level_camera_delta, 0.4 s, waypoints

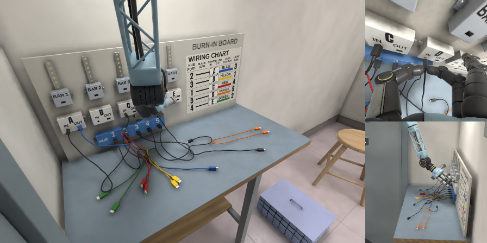R -138 345 684, -14 60 79, 78 -43 46, 3, tips 0 -16 158, 30 94 177, 0 10 161, -30 94 176. Camera 505, -2 51 86, 100 3 0

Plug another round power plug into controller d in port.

R506501494500500500497t500520486i500498500m500471479r500498501
